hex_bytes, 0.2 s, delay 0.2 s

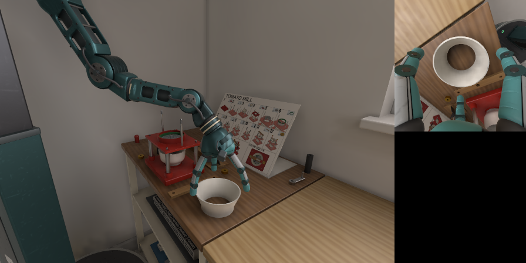R 55 330 523, 4 100 -2, -89 4 45, 148, tips 0 -84 153, 73 42 153, -73 42 153. Base. Camera 420, 0 32 95, 100 1 0

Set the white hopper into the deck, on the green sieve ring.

800800800800800800000800800800800800800800800800800800800
